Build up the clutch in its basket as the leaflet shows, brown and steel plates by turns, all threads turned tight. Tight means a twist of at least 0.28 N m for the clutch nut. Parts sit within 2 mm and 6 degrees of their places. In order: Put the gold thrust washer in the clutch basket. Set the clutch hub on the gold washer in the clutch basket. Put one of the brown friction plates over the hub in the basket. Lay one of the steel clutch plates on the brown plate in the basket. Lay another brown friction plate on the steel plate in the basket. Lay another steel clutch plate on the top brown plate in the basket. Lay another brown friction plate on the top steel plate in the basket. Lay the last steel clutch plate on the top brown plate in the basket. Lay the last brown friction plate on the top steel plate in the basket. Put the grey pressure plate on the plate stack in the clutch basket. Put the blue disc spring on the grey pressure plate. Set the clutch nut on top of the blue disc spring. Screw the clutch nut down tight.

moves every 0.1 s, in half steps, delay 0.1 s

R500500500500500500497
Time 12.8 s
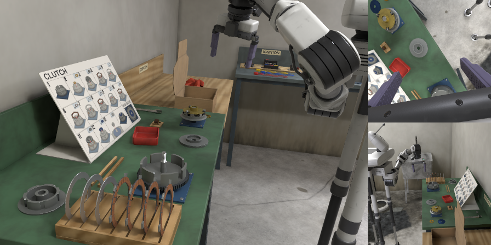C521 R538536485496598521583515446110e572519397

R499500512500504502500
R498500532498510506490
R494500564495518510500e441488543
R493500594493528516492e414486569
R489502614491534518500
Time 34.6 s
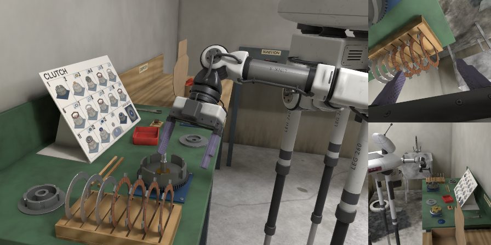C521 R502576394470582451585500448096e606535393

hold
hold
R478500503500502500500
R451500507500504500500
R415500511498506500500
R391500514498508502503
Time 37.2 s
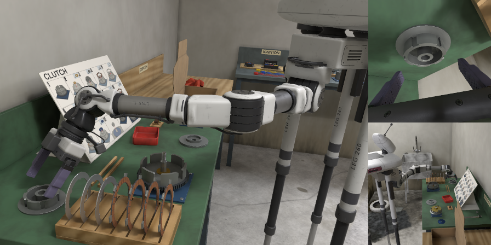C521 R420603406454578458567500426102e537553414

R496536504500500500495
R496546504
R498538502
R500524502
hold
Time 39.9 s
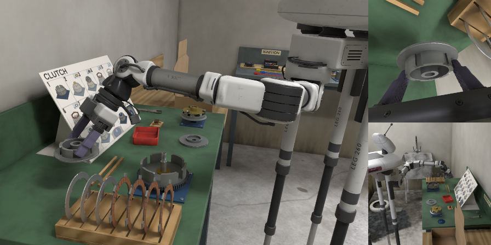C521 R439583423445578469548500413079e553542404

R615478551500526498500
R619490549500526500500e598498464
R622498541500526500500e604510466
R625502529500526500500
R624500511500526500500
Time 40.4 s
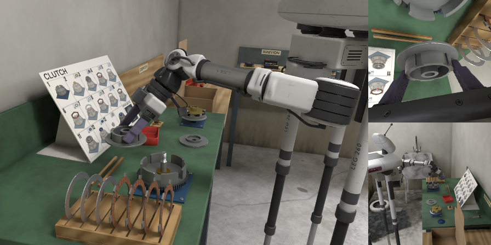C521 R468580435440578482528499404079e576539395

R619500491500524500500
R593508483500518500500
R555522487500512498500
R522526495
R506516498
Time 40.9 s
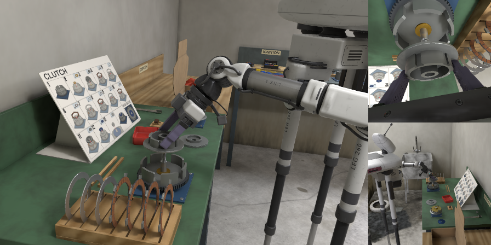C521 R490581433438578492513499401079e604544391

hold
hold
hold
R498512498504500502500
R498524498
R500536498504500502500
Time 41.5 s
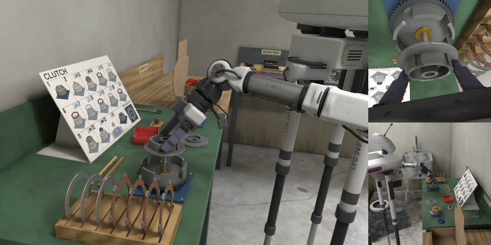C521 R491584433439579492512499401079e605546391

R500538500
R500534502
R500528500
R500522500
R502524500e500518500
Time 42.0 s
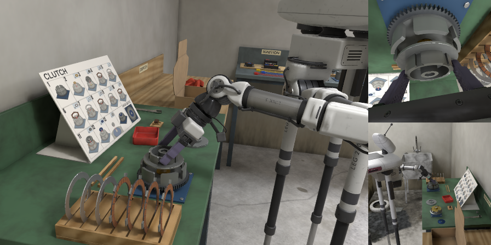C521 R490593433438578494512502401079e606551390

R500526500e496524500
R500528500e498522500
R500526500
R500524498
hold
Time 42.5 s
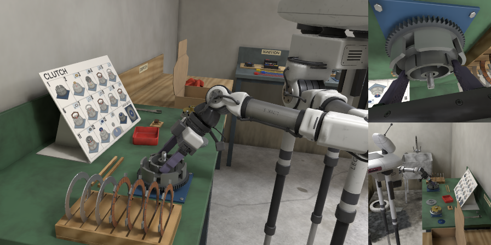C521 R490600433438578494512502401079e606556390

R500504498
hold
hold
R500500500
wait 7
R500500500500500500510
R500500500500500500507
hold
hold
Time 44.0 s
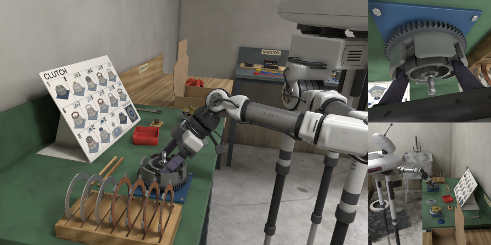C521 R490601433438578494512502401080e606557390

hold
hold
R500496500
R500482500
R502466500
R508444500
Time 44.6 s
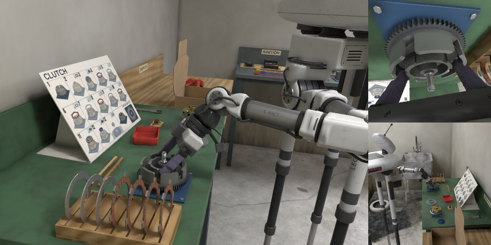C521 R490599433438578494512502401086e606556390

R514434501
R516440501
R512458501
R506480500
hold
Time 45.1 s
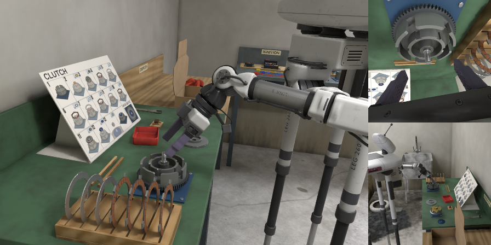C521 R493586433438578494512502401086e609548391

hold
R500498500500498500496
R500494496500492500500
R501488490500486498485
R501480480502476496500
R502476470502464496476
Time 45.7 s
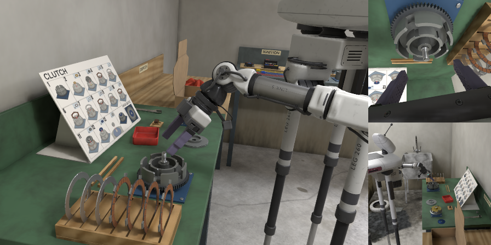C521 R494584432439579490518502402083e608546391

R503480456502456494500e478468503
R505488448502452494492e476470505
R505496442502450494500e476474505
R505500440502448494491
R506500438502448494500
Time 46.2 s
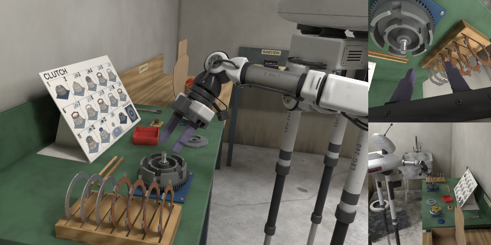C521 R494581420451582470555502417048e603538392

R505500440502450494492
R507502440502450494500
R507502442502450494492
R509502442502448494500
R507500444502450494493
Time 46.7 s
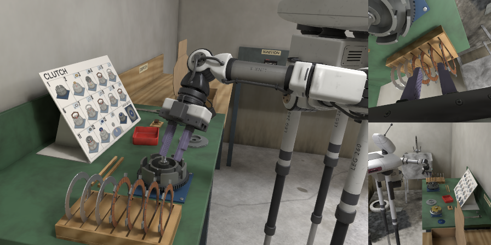C521 R496581405472584454586500449030e597533393

R507500448502454494500e466494504
R507502456502460496500e472500502
R504512466502474496500
R502518474500486498500
R499514486
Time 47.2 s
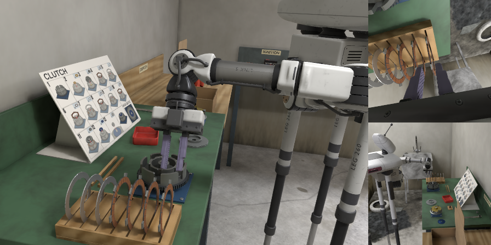C521 R497582393492586450598497479022e589531394

hold
R500500500
hold
hold
R500512492498500500496
R499524486498502498492
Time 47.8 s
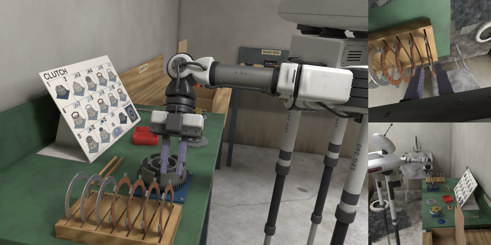C521 R497583392492586449598497481022e589532394

R499530482
R499526484498502498500
R501516488
hold
hold
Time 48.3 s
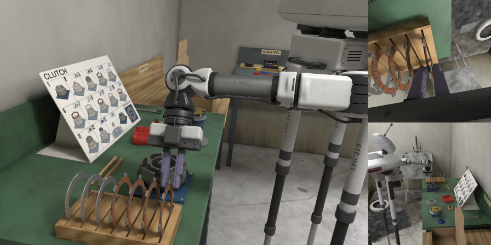C521 R497589388493585448598495479014e589534393

hold
hold
hold
R500500500500500500485
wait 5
R500488500
R498466502
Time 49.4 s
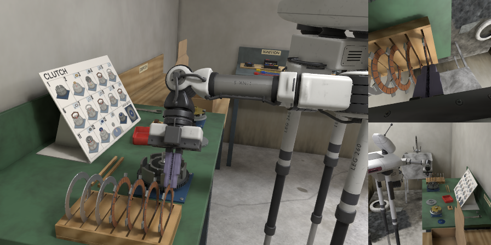C521 R497589388493585448598496479002e589534393

R500440504502502504500
R504420508508506508500
R513414513517514515500e552492499
R521418521527520524500
R529426526532524532500
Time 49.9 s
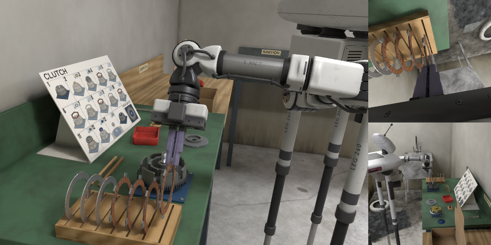C521 R498574390486587453597502475002e595530394

R532426530534526534500
R532430536536528534500
R527442548536528534500
R522464561536528534500
R516488573536526534500
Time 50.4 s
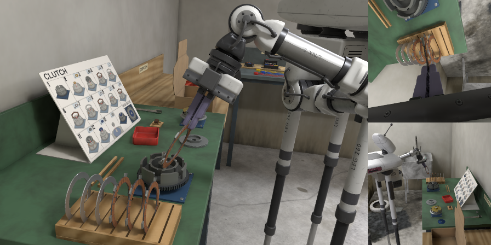C521 R505557398454588487584538460002e615541393

R506516572536526534500
R492542562536528534500
R483560551536528534500
R479570543536528534500
R480572539536526534500
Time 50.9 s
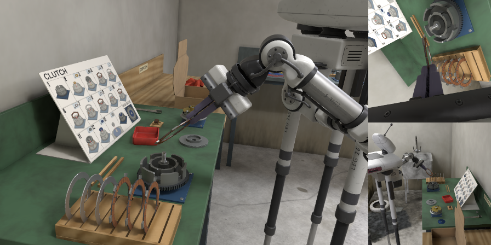C521 R506562415432569526558572461002e622572394

R480572537536526534500
R480568537534524532500
R482564533530522528500
R489556523523518521500
R495550512
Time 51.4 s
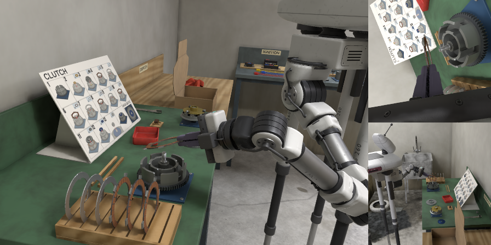C521 R501579425427535558527594477002e618608409

R500538504504504504500
hold
R500506500
hold
hold
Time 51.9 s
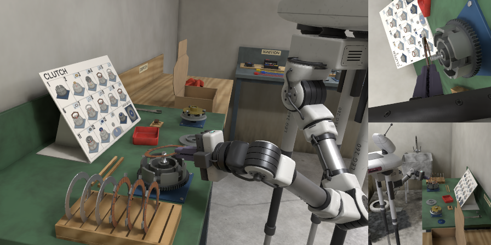C521 R500587426428528563521596481002e617617415

R498514502500500498500
R496530506
R496536506500500498500
R498532502
R500526500
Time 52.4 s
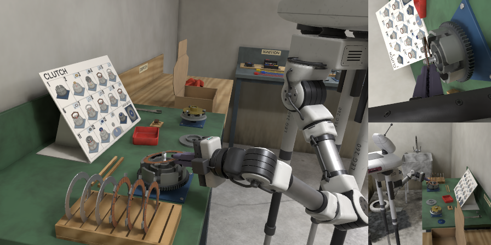C521 R500591427428529563522596481002e617619417

R502522498
R502514500
hold
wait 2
R500500498500500500510
R500500498500500500507
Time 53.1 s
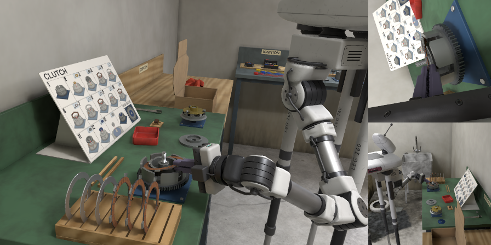C521 R500596427428529563522596481002e617621420

hold
hold
R506502496
R513500491
R519494485
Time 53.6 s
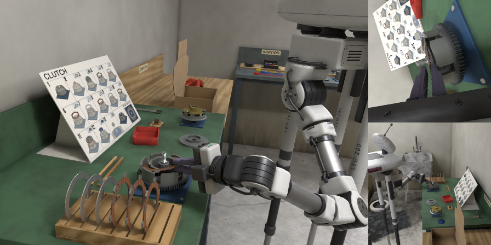C521 R500596427428529563522596481008e617621420

R521492481
R521492481
R519492485
R513496489
R506498494
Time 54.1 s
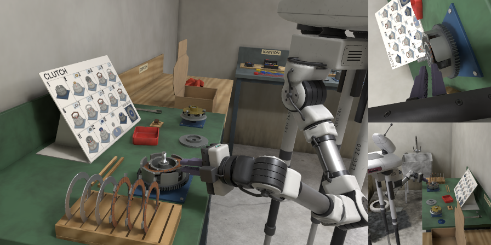C521 R505594423428529563522596481009e620620419

hold
hold
hold
R487494509500500500491
R477488517
R471494522
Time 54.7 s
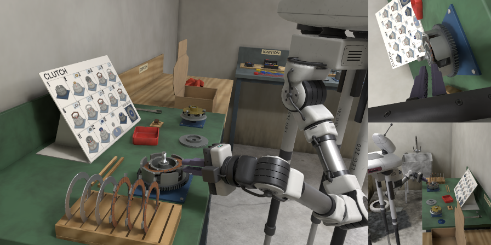C521 R505593423428529563522596481009e620620419

R475506521
R485516513
R498516504
R511510491e512500505
R519500483
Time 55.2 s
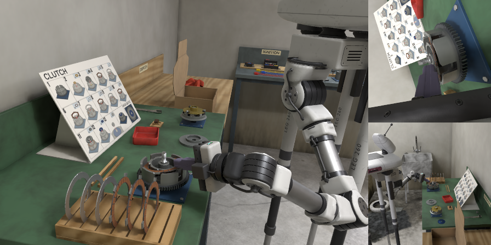C521 R500594427428529563522596481000e617620419

R523494479
R523490481
R515494489
hold
hold
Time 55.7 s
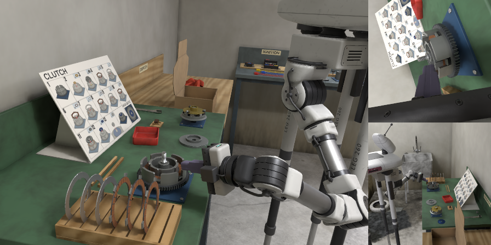C521 R505594423428529563522596481000e621619419

hold
R492494500496496494500
R482486501491492489510
R470476502483488481507
R462468504480484473509
R454462503474480466500
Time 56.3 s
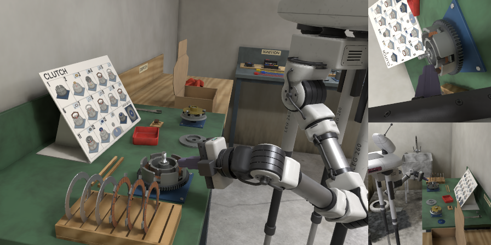C521 R502591423428538558530593477000e620614414

R450460503472478464513
R446462497470478464500
R444468491470476464506
R443478485470476464500
R441486479470476462503
